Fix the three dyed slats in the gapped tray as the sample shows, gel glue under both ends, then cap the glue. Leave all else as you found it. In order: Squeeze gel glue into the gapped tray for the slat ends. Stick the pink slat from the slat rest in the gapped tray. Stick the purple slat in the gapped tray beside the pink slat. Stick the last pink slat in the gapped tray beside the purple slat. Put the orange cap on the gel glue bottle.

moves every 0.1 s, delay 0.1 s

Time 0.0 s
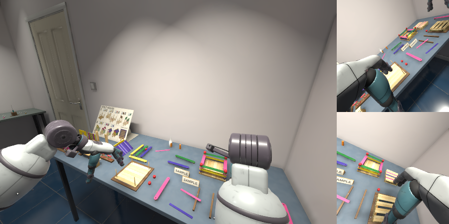C517 R566603344499600499568501573119t521486652i530630654m506630655e534637258 L429606369500600499432500427119t521513652i530370654m506370654e347608277

hold
B500501500
B498503498
B496507496
B494511495
B493514493
B491517491
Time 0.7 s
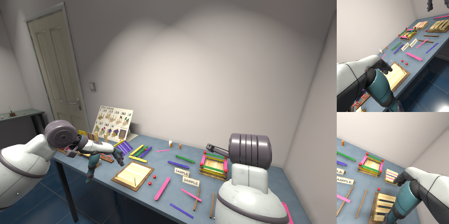C517 R566603344499600499568501573119t521486652i530630654m506630655e533637258 L429606369500600500432499427119t521513652i530370654m506370654e346608278

B489521490
B488524489
B487527487
B486529485
B484531484
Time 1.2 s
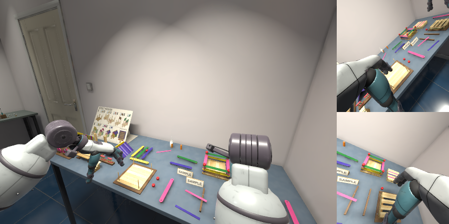C517 R566603344499600500568501574119t521486652i530630654m506630655e532637258 L429606369500600499432500427119t521513652i530370654m506370654e345608278

B483533484
B482535483
B481537482
B481538481
B481539481
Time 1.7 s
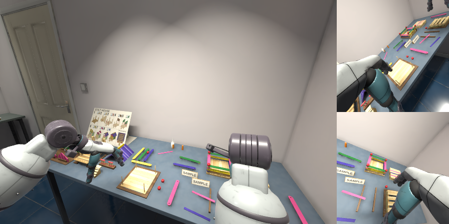C517 R566603344499600500568501573119t521486652i530630654m506630655e532637258 L429606369500600499432499427119t521513652i530370654m506370654e345608278

B481539480
B480540480
B480540480
B480539481
B481538481
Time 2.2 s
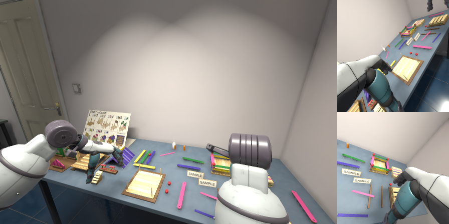C517 R566603344499600500568501573119t521486652i530630654m506630655e532637258 L429606369500600499432499427119t521513652i530370654m506370654e345608278

B481537482
B482536482
B482535483
B483533484
B485530485
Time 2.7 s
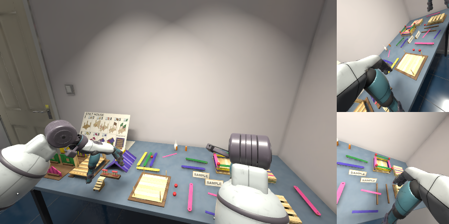C517 R566603344499600499568501573119t521486652i530630654m506630655e532637258 L429606369500600499432499427119t521513652i530370654m506370654e345608278

B486528486
B487525487
B489522489
B490519491
B492516492
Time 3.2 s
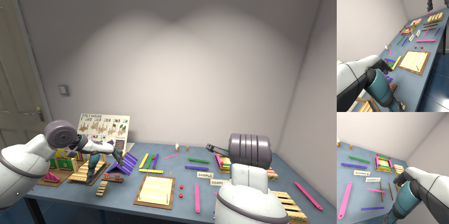C517 R566603344499600499568501573119t521486652i530630654m506630655e533637258 L429606369500600499432500427119t521513652i530370654m506370654e346608277

B493513493
B495510495
B497506497
hold
hold
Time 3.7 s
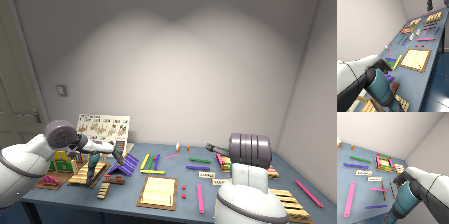C517 R566603344499600499568501573119t521486652i530630654m506630655e534637258 L429607368500600499432500427119t521513652i530370654m506370654e347608277

hold
R500501500
Re499499497 L499501500e500498498
Re499497495 Le500497496
Re498495493 L500501500e501495495
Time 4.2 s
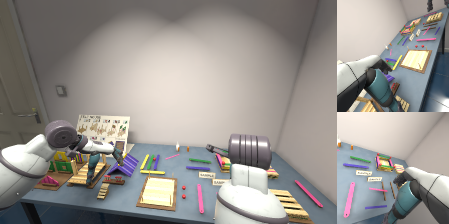C517 R566603344499600499568501573119t521486652i530630654m506630655e534638258 L429607369500600499432499427119t521513652i530370654m506370654e347608277

R501502499e497494491 Le501493494
R500502500e497493488 Le501491493
Re497491487 Le502491492
Re496489486 Le502490491
Re496488485 L500502500e502489490
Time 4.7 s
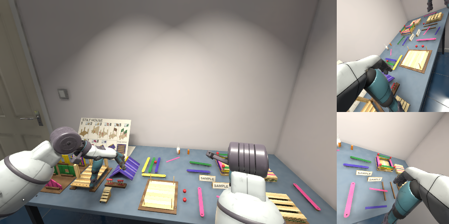C517 R567612346499600499568501573119t521486652i530630654m506630655e534642253 L431616370500600499432499427119t521513652i530370654m506370654e349612274

Re496487484 Le502488491
Re496487484 Le503489491
Re496486484 L499500500e503489491
Re497485485 Le503489492
Re497486486 Le503490493
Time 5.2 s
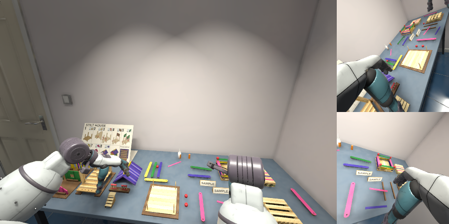C517 R570625349499600499568501573119t521486652i530630654m506630655e535647248 L434629374500600499432500427119t521513652i530370654m506370654e354619273

R500500500e497487488 L500500500e503491494
Re498489491 L500499500e502493495
R500499500e499491493 Le502495497
R501499500e500495496 L500499500
Re500497499
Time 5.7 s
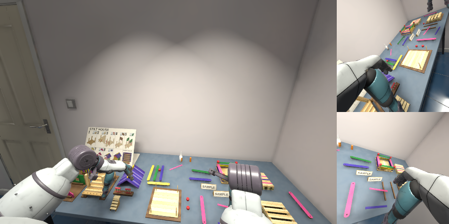C517 R573634352499600499568501573119t521486652i530630654m506630655e537651247 L437638377500600499432499427119t521513652i530370654m506370654e358624274

R500500500 L500500500
hold
hold
hold
hold
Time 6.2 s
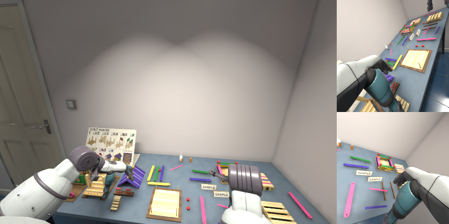C517 R574635352499600499568501573119t521486652i530630654m506630655e537651247 L437639377500600499432499427119t521513652i530370654m506370654e358625274

Ri499500500m500495500
Ri496500500m500471496
Ri494500499m501438475
Ri493500499m502438452
Rm502461449
Rm502485469
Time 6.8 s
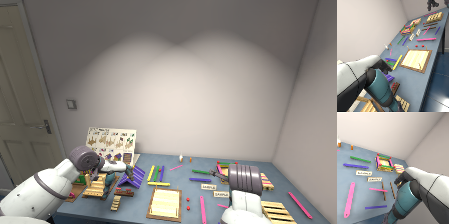C517 R574635352499600499568501573089t521486652i523629653m507562618e537651247 L437638377500600499432500427119t521513652i530370654m506370654e358625274

Rm501496489
Rm501498493
hold
Rm500499496
hold
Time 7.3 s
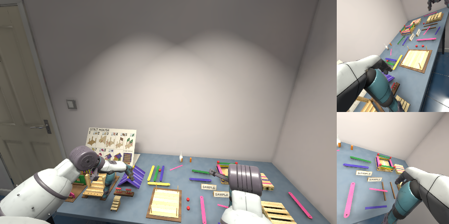C517 R574635352499600499568501573086t521486652i522630653m509555593e537651247 L437638377500600499432500427119t521513652i530370654m506370654e358625274

hold
R505505504500498499500t500503501i500490502e515500497 L508501511499498497500t500497501i500503501m500503500
R509511509499497499500t500506501i500486502e530500494 L516504524497495493500t500494501i500506501m500507500
R512516512499496499500t500509501i500485501e535499493 L525506537496493489500t500491501i500509501m500510500
R513516512500496499500t500510500i500489500e535498492 L531508546495491487500t500490500i500510500m500510500
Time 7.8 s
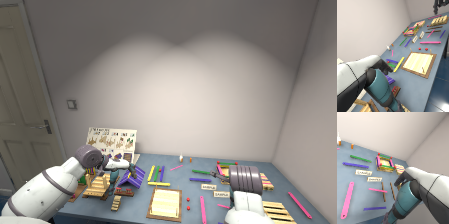C517 R577638355501600498565500576072t522493653i522615655m509554593e547651246 L444640386509599496437503423110t522507653i530378655m506377654e362627282

R512515511500496499500t500510500i500490500e535497492 L534509550495490485500t500490500i500510500m500510500
R511513511500495499500t500510500i500490496e534496493 L534508550495490485500t500490500i500510500m500510500
R511514510500495499500t500511500i501489491e533495494 L534509550495490484500t500489500i500510500m500511500
R512514510500496499500t500510499i502490486e533493494 L535509551495490484500t500489500i500510500m500511500
R512515510500496499500t500510494i502491485e532491494 L535509551495489484500t500489500i500510500m500511500
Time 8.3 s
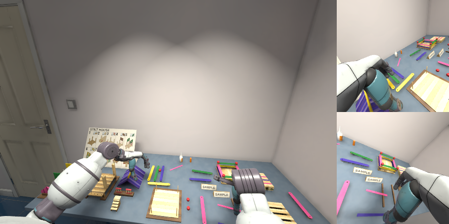C517 R582645360504600497559500580049t522507653i522599648m509554593e562649242 L461644410535593489451507413080t522492653i530392655m506392654e374631299

R512514511500496499500t501511486i502491490e531490495 L535509551496489485500t500489500i500511500m500511500
R511514511500496499500t502511482i501491496e530489496 L535511550496489485500t500490500i500505500m500505500
R511515510500496499500t502509486i502490499e529488496 L535511550495489484500t500498500i500504500m500505500
R512514510500495499500t501509493i501490500e528487496 L536510550495489484500t500498500i500503500m500504500
R512514510500495500500t500509498i501495500e525487497 L536511549495489485500m500501500
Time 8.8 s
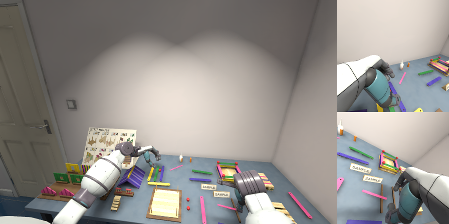C517 R589654366508600496553499585022t524526634i526582635m509554593e581642240 L484649440564576488473507404055t522480653i530404655m506405654e402639318

R511514510500496500500t500508500i500496500e517490499 L536512549495489485500t500490499i500507499m500503499
R510512509500497499500t500506500 L536511549495488485500t500499500i500501500m500501500
R505508506t500507500i500498500 L535511546496489486500t500501500
Rt500499499i500497499 L532510542496490487500t500503500
Rt501504498i502492497m500500497 L524507532497492490500
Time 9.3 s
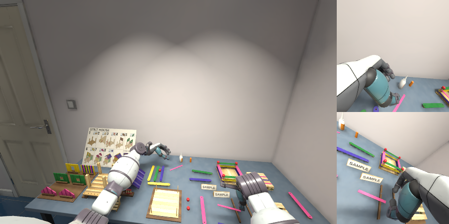C517 R593659370509600496549499587009t524536633i526577635m509554593e585639240 L503654465583555494492501400051t522478653i530407655m506406654e429639332

Rt500500499i500500501m500501500 L517505522498494493500
Rt500503501i500502501m500500501 L509503511500496497500
Rt500500501i499502501
Rt500502501i500502500
Rt500502500
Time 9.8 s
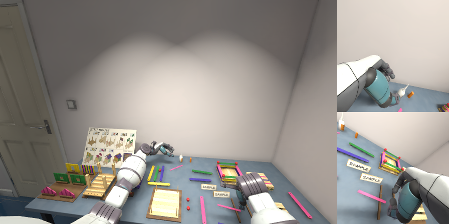C517 R593659370509600496549499587007t524538633i527576635m509554593e585639240 L508655471587550498497500400051t522478653i530406655m506406654e436638335

Ri500501500 L501501500t500499500i500503500m500502500
L508507501t500495500i500505500m500505500
L516514502t500497500i500503499m500501500
L522519502t500500501i500502500m500501500
L523519502500499500500t500499500m500501500
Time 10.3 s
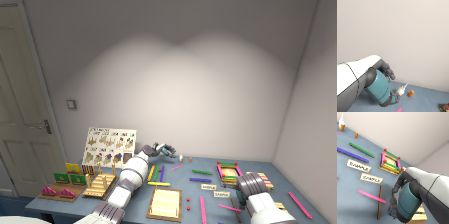C517 R593659370509600496549499587006t524539633i527577635m509554593e585639240 L514660471587550498497500400045t522475653i530411654m506409654e440638335

L521517502t500498500i500503500
L517513501t500499500i500501500
L515509501t500499500
L513510499i500499500
L513508500
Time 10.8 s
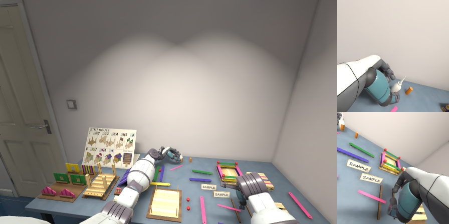C517 R593659370509600496549499587006t524539633i527577635m509554593e585639240 L523667472587550498498500400042t522474653i530412655m506411654e448638336

L512506500
L507503500
hold
L500500500
Lt500497500i500504500m500503500
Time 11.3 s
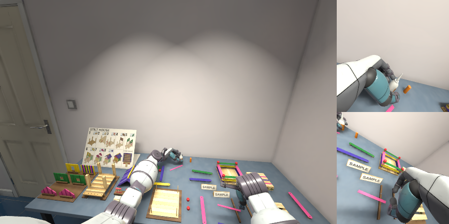C517 R593659370509600496549499587006t524539633i527577635m509554593e585639240 L526669472587550499498500400042t522473653i530411655m506411654e450638336

Lt500495500i500505500m500505500
Li500505500m500505500
Lt499496500i500505500m500505500
Lt499496500i500505500m500505500
Lt500496500i500505500m500505500
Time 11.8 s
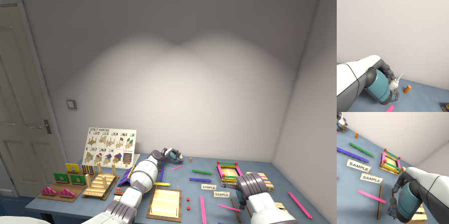C517 R593659370509600496549499587006t524539633i527577635m509554593e585639240 L526669472587550498498500400028t521467653i530419655m506418654e450638336

Lt500496500i500505500m500505500
Lt500496500i500505500m500505500
Lt500501500i500506500m500502500
Lt500497499i500502499
Lt500494499i500502499
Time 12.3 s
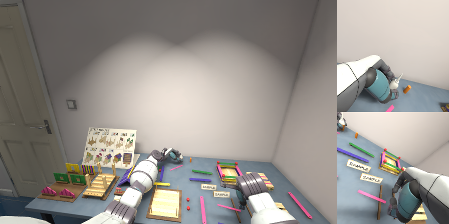C517 R593659370509600496549499587006t524539633i527577635m509554593e585639240 L526669472587550499498500400022t521466653i530425655m506423655e450638336

hold
L500494500t500493499i500503499m500502499
L500482500t500494499
L499474500
L499474500
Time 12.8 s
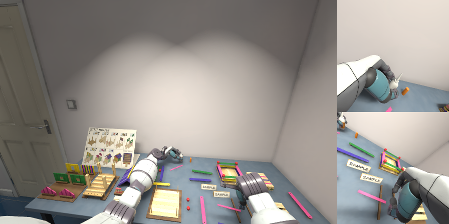C517 R593659370509600496549499587006t524539633i527577635m509554593e585639240 L526664472587550499498500400021t521464653i530424655m506422655e449638336

L500481500
hold
hold
hold
hold
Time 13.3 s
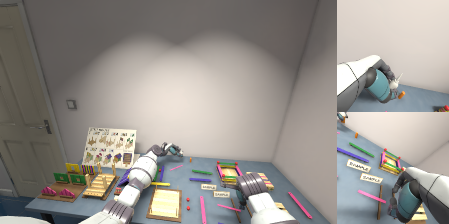C517 R593659370509600496549499587006t524539633i527577635m509554593e585639240 L526658472587550498498500400021t521464653i530424655m506422655e447637337

R492509504500499500500
R483519508
R477527510
R477528511
R484528508
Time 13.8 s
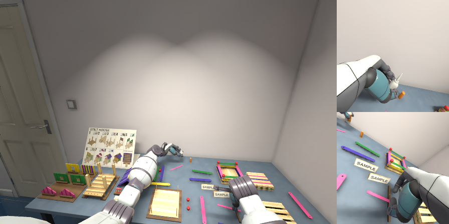C517 R586668373509600496548499588006t524539633i527577635m509554593e581641241 L526658472587550498498500400021t521464653i530424655m506422655e447637337

R493524503 L500499500
R499518500
R500512500
R500508500
R500508500
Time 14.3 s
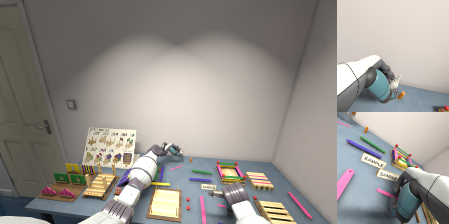C517 R583678375509600496548499588006t524539633i527577635m509554593e576644241 L526657472587550498498500400021t521464653i530424655m506422655e447637337

R500505500
hold
hold
R500498500
R500494500t500501500i500499501e505498501
R500494500t500505500i500496501
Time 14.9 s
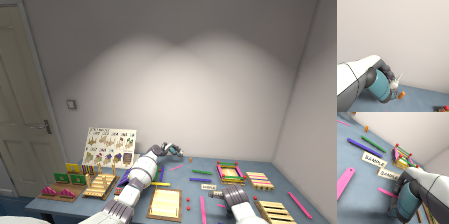C517 R583678375509600497548499588006t524539633i527577635m509554593e577643241 L526658472587550498498500400021t521464653i530424655m506422655e447637337

Ri501495500
Rt500504500i501495500
Rt500503500i501494500
Rt500503500i500495500
Rt499503500i500495500
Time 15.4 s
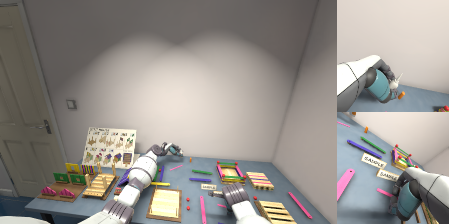C517 R583677375509600496548499588000t524545633i528569636m509554593e577643241 L526657472587550498498500400021t521464653i530424655m506422655e447637337

Rt500500499i500498499
Rt500501498m500500497
R500498500i501498498m500499496
R500494500t501504499i501497499m500499496
R500489500500499501500m500500496
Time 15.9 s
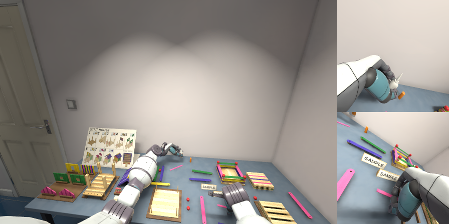C517 R583677375509600496548499588000t524544633i527568636m509554590e577643241 L526657472587550498498500400021t521464653i530424655m506422655e447637337

R500486500501499502500
R501479500502500504500
R501475499502500505500
R501475499502500505500
R501481499501500504500
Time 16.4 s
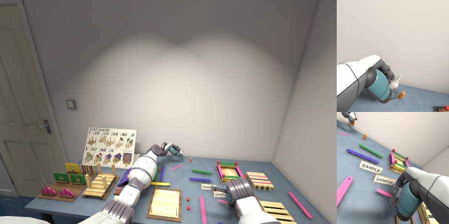C517 R583667375504600499547499588000t524545634i528569637m509554587e578642242 L526657472587550498498500400021t521464653i530424655m506422655e447637337

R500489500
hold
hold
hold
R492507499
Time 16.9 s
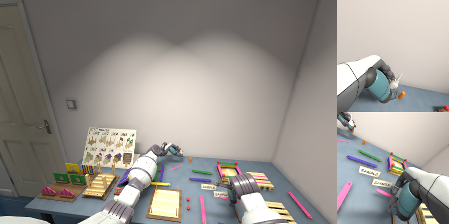C517 R583662375500600500547500588000t524545634i528569637m509554587e579641242 L526657472587550498498500400021t521464653i530424655m506422655e447637337

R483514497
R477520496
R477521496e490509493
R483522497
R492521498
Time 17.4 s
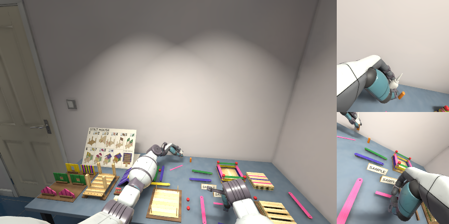C517 R575669373501600500548500588000t524545634i528569637m509554587e575645240 L526657472587550498498500400021t521464653i530424655m506422655e447637337

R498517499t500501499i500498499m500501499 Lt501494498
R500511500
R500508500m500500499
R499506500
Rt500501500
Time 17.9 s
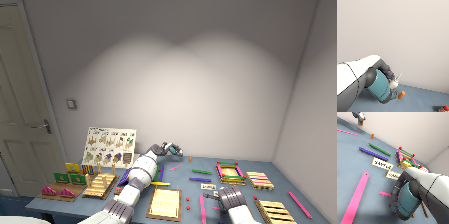C517 R572678373501600500548500588000t525547632i528565635m509555585e573647238 L526657472587550498498500400021t522464653i530424655m506422655e447637337

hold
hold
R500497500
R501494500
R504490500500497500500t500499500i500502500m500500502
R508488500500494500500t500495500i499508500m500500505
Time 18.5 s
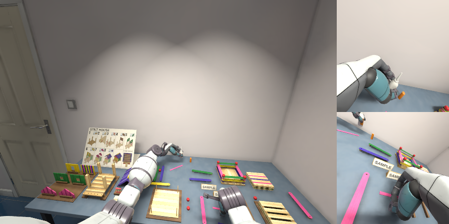C517 R573676373500600500547500588000t525547633i528565635m509554585e574647238 L526657472587550498498500400021t522464653i530424655m506422655e447637337

R511487500500492500500t499492501i498511500m500500507
R511487500500492501500i498509500
R510488500500493501500
R509489500500494500500
R506493500500496500500
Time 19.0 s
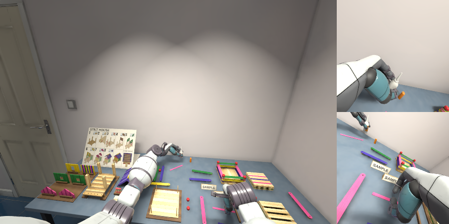C517 R578670373500600500535500594006t524540634i526577635m509554593e580643238 L526657472587550498498500400021t522464653i530424655m506422655e447637337

hold
hold
hold
R494511500
R490521500
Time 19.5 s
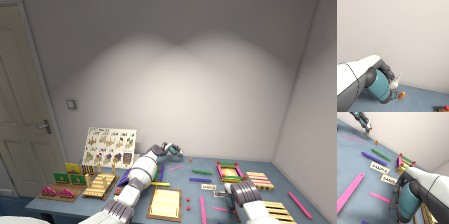C517 R579669373500600500532500595006t524539634i526577635m509554593e580643238 L526657472587550498498500400021t522464653i530424655m506422655e447637337

R491522500
R496514501500501500500
R498511500
R499510500
R500506500
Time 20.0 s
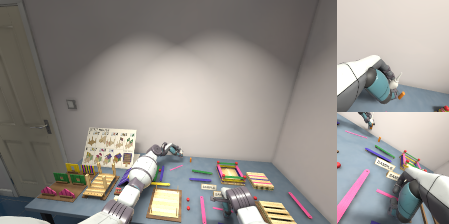C517 R575678373500600500533500594006t524539634i526577635m509554593e577646237 L526657472587550498498500400021t522464653i530424655m506422655e447637337

hold
hold
R500502500t501500500i500501501
hold
R500503500
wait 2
Rt500504500i500498501
Rt500505500i500496501
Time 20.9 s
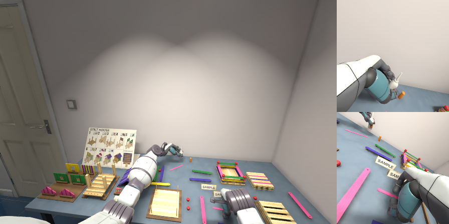C517 R575679373500600500533500594005t524540633i527576635m509554593e577646237 L526657472587550498498500400021t522464653i530424655m506422655e447637337

hold
Rt500503500i501496501
Rt500503500i501496501
Ri500496501
Rt500503500i500496501
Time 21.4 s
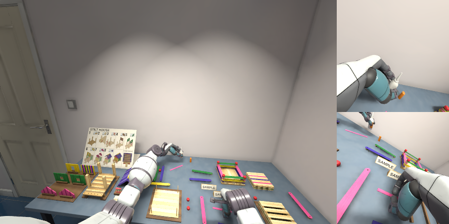C517 R575679374500600500533500594000t524545633i528570635m509554593e577646237 L526657472587550498498500400021t522464653i530424655m506422655e447637337

Rt500500499i500499500
Rt500501498m500500497
Ri500500499m500499496
R500501499t500503499i500498500
R500498499m500500496
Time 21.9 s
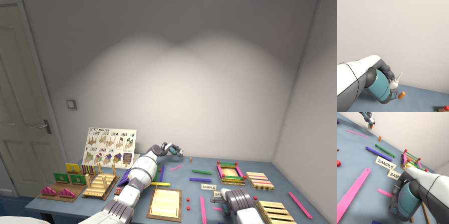C517 R575679373500600500533500594000t524545633i528570634m509554590e577646237 L526657472587550498498500400021t522464653i530424655m506422655e447637337

R501493500
R501489500
R500482500
R500476500e507493505
R500473500e508492506
